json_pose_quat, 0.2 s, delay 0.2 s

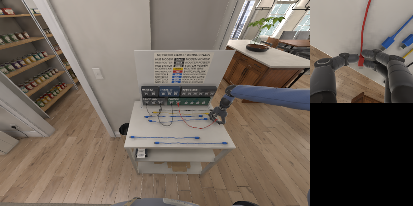R 751 -577 21, 4 -6 -100, 83 56 -1, 7, tips 0 -17 158, 15 10 159, -15 16 160. Base. Head 0 42. Camera 141 -10 811, 74 0 -67, 0 -100 -1
{"arm": {"position": [0.751, -0.577, 0.021], "rotation": [0.031, 0.469, 0.882, -0.020], "gripper": 0.007, "thumb": [0.000, -0.017, 0.158], "index": [0.015, 0.010, 0.159], "middle": [-0.015, 0.016, 0.160]}, "base": [0.000, 0.000, 0.000], "head": [0.000, 0.734]}

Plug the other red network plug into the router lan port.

{"arm": {"position": [0.766, -0.519, 0.070], "rotation": [0.035, 0.399, 0.916, -0.019], "gripper": 0.000, "thumb": [0.000, -0.005, 0.151], "index": [0.015, -0.001, 0.154], "middle": [-0.015, 0.005, 0.155]}, "head": [0.002, 0.733]}
